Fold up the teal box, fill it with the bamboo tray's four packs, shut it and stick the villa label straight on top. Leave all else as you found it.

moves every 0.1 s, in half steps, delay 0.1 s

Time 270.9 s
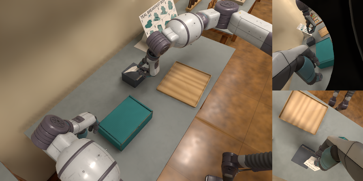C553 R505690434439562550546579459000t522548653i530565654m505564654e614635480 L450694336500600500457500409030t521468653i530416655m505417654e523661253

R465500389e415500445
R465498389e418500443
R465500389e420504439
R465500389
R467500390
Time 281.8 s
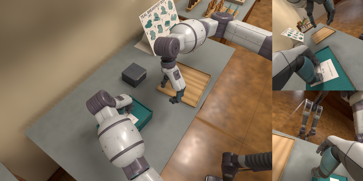C553 R540688394480597517557525422061t521517653i530599654m506599655e611648477 L486713374501600500444500417033t521468653i530417655m505411655e528678267

L532518472m501497502
L530518472m501498502
R498500499 L530518472m501499502
L527518473m501500502
L520518480m501500502
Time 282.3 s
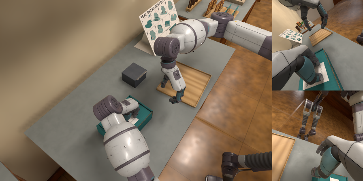C553 R540688394480597517557525422061t521517653i530599654m506599655e611648477 L493713368501600500444501417032t521468653i530417655m505413656e531682258

Lm501500501
hold
L500516496m501499501
hold
R511500509500502500500t500499500i500501500m500501500 L500502496496500498500t500502500i500498500m501498502
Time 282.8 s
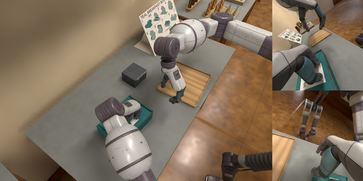C553 R540688394480597517557525422061t521517653i530599654m506599655e611648477 L495714366502600500444501417031t521468653i530417655m506415655e532683255

R532496527498506499500 L498478495497498501500e492484492
R557492549496512500500t500498500i500503500m500502500 L494452489499494502500t500504500i500497500m501495501
R579486565494516499500t500498500m500502500e611480550 L486428481501490503500i500497500m500497499
R591486572494518499500t500497500i500503500m500502500e630472552 L474434465501488503500i500498500m499500498
R592484575494520499500m500502500 L456452441499486502500t500503500i500497500m499499499
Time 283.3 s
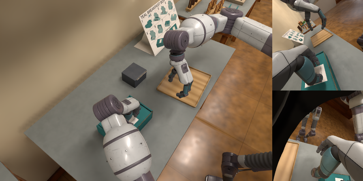C553 R553687405481597516550523417066t521515653i530601654m506601655e626646483 L493704364501600500448500415039t521471653i530413655m507411656e530679253

R590488574494520499500t500497500i500502500m500503500 L443472425500484500500m499499499
R590488574494520498500i499502500 L439478419500484500500t500505500i500496500m500496500
R582488566494518498500t500498500i499502500m500502500 L438476421500482500500t500502500i500498500m500498500
R573490558496514498500t500498500i500502500m500502500 L441476420500482500500t500505500i500495500m500495500
R549494539498510499500 L441476420500484500500t500502500i500498500m500498500
